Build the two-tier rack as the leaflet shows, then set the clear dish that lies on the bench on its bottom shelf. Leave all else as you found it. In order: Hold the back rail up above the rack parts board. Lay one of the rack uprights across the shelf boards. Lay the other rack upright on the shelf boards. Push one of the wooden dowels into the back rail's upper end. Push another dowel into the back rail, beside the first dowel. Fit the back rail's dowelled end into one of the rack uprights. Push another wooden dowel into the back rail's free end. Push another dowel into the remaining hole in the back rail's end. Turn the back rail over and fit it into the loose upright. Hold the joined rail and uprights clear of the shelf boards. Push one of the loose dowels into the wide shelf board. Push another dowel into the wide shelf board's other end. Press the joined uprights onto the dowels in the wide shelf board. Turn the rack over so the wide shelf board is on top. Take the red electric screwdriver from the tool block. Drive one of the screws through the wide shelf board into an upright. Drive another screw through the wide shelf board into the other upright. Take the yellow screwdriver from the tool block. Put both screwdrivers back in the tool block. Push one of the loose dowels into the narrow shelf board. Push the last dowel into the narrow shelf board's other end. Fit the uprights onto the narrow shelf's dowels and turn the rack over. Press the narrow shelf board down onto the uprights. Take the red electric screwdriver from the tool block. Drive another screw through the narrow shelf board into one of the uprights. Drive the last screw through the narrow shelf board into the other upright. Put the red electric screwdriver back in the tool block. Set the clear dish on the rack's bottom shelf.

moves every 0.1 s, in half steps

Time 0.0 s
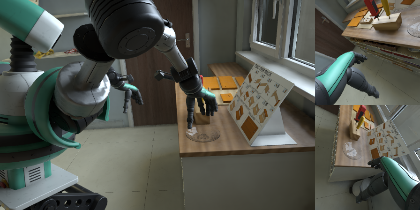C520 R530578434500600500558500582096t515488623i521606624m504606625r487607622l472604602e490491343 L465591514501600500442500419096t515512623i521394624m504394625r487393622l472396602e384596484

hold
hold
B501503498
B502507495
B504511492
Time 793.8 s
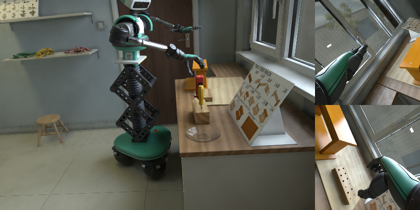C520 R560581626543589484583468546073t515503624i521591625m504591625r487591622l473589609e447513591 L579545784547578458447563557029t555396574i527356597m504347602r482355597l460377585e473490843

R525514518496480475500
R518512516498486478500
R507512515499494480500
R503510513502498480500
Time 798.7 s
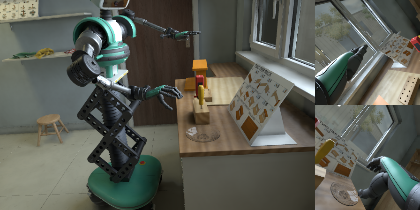C520 R515588507572562467556421474073t515503624i521591625m504591625r487591622l473589609e430533468 L554544655547578458448563557029t555396574i527356597m504347602r482355597l460377585e448490716

B500481500
B500488500
B500494500
hold
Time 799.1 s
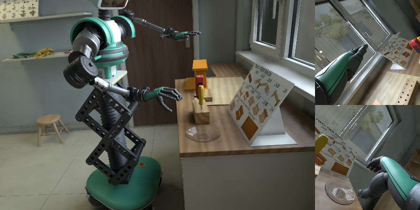C520 R514588503572562467556421474073t515503624i521591625m504591625r487591622l473589609e429533462 L554544651547578458447563557029t555396574i527356597m504347602r482355597l460377585e447490711

hold
hold
hold
hold
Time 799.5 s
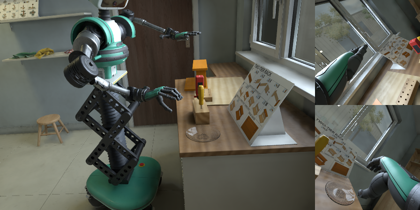C520 R514588503572562467556421474073t515503624i521591625m504591625r487591622l473589609e429533462 L554545651547578458447563557029t555396574i527356597m504347602r482355597l460377585e447490711

hold
Rt500498500i501503500m500502500r500497499
Rt500493500i502508500m501506501r500477494l501492502
Rt500488500i502511500m502511501r502454474l504464495
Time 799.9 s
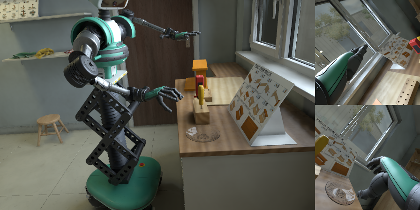C520 R514588503572562467556421474083t515498624i522597626m504595626r487574618l474582611e429533462 L554545651547578458447563557029t555396574i527356597m504347602r482355597l460377585e447490711

Rt500488499i502510499m502513500r502458456l506450472
Ri501506499r504476457l504464452
Rt500497499l501489460
Rr500499492l500501483
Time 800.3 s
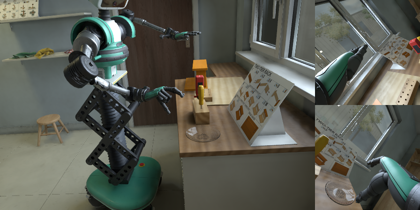C520 R514588503572562467556421474096t515488623i524605624m506606625r490540571l478538564e429533462 L554545651547578458447563557029t555396574i527356597m504347602r482355597l460377585e447490711

Rr500500495l501502493
hold
hold
Rr500500499l500500499
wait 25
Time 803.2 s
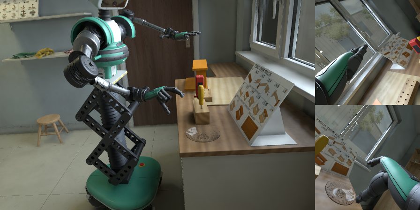C520 R514588503572562467556421474096t515488623i524606624m506606625r490540566l479539560e429533462 L554545651547578458447563557029t555396574i527356597m504347602r482355597l460377585e447490711

R504524502t500510501i500493501m500495500
R507548505t500515501i500487501m500489500
R508560507t500515501i500486500m500488500
R508560507t500513500i500489500m501488500
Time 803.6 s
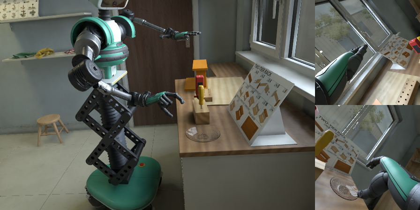C520 R515596504572562467556421474077t515502624i523592625m506596625r490540566l479539560e432539464 L554545651547578458447563557029t555396574i527356597m504347602r482355597l460377585e447490711

R508560507t500514500i500488500m501488500
R509560505t500514500i500487500m500488500
R513558503t500512500i500488500m500488500
R514554499t500510500i500488500m500488500e523526520
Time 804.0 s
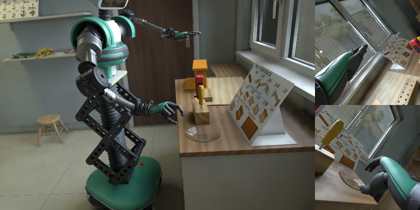C520 R518609505572561467556421475046t515518624i523577625m506581625r490540566l479539560e436547469 L554544651547578458447563557029t555396574i527356597m504347602r482355597l460377585e447490711

R518546493t500509500i500488500m500488500
R519538492t500509500i500489500m500488500
R515532493t500503500i500495500m500493500
R513524494t500503500i500497500m500495500
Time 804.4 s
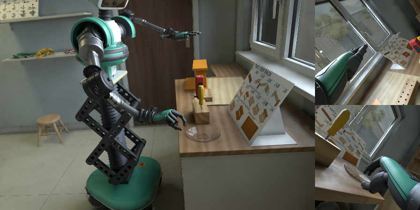C520 R521618503572562467556421475022t515528625i524564626m506566625r490540566l479539560e440551472 L554545651547578458447563557029t555396574i527356597m504347602r482355597l460377585e447490711

R507514497i500498499m500499499
Rt500508498i500495499m500497499r500501498l500500499
Rt500501500i500499500m500499500r500500499l500501500
Rt500505499i500498500m500497500r500500499l500500499
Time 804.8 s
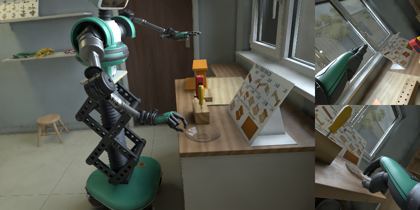C520 R522620503572562467556421474013t515533624i524560625m506562625r490540565l479539559e440552473 L554545651547578458447563557029t555396574i527356597m504347602r482355597l460377585e447490711

Rt500498501i500502501m500499501r500500501l500500501
hold
R502500499i500502500
R505506496500498500500
R509512495
R513512494
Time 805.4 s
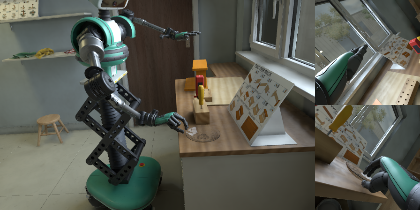C520 R523621502572562468556421475017t515531625i524562625m506562626r490540566l478539560e441552473 L554545651547578458447563557029t555396574i527356597m504347602r482355597l460377585e447490711

R517510492
R518506493
R515502493
R512500496
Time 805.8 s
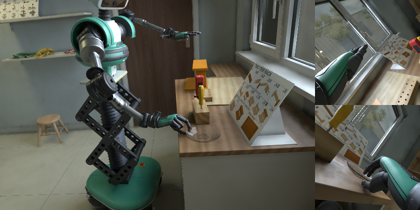C520 R527623501572562468556421475017t515531625i524563625m506562626r490540566l478539560e442553474 L554545651547578458447563557029t555396574i527356597m504347602r482355597l460377585e447490711

R509500495
hold
hold
Rt500504500i500498500m500496500
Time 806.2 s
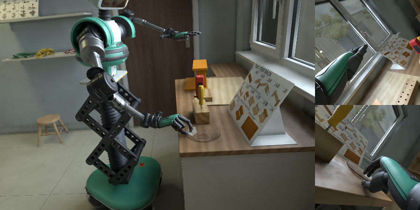C520 R528623500572562468556421475017t515531625i524563625m506562626r490540566l478539560e443553475 L554545651547578458447563557029t555396574i527356597m504347602r482355597l460377585e447490711

Rt500506500i500496500m500494500
Ri500496500m500494500
Rt500506500i500495500m500494500
Rt500505500i500495500m500494500
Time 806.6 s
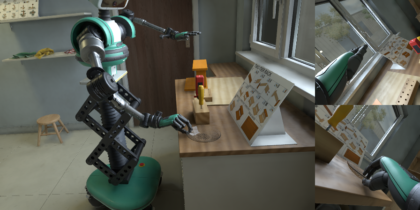C520 R528623500572562468556421475005t515537625i524558625m506555626r490540566l478539560e443553475 L554545651547578458447563557029t555396574i527356597m504347602r482355597l460377585e447490711

Rt500505500i500495500
Rt500500499i500495500m500499499
Rt500508497i499498499m499495497
Rt501519493i498494497m499490495r500500498l501500498
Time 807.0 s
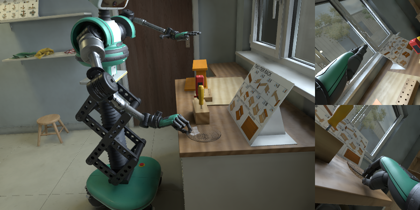C520 R528623500572562468556421475001t515537625i524553626m506553626r490540566l478539560e443553475 L554545651547578458447563557029t555396574i527356597m504347602r482355597l460377585e447490711

Rt503529488i498490495m499486493r500500497
Rt504530486i498488494m499485492r500500497l501500497
Rr500500497
R500498500499500498500m497485492r500500497l501500497
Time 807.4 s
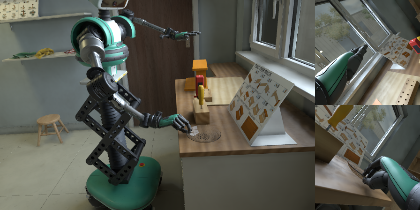C520 R528623500572562468556421475000t515540624i524553624m503552626r490540563l479539557e443553475 L554545651547578458447563557029t555396574i527356597m504347602r482355597l460377585e447490711

R500490500497500497500r500500497
R498478501497500493500r500500497l500500498
R498464501496500488500t503529486r500500497l500500498
R498458501495500484500
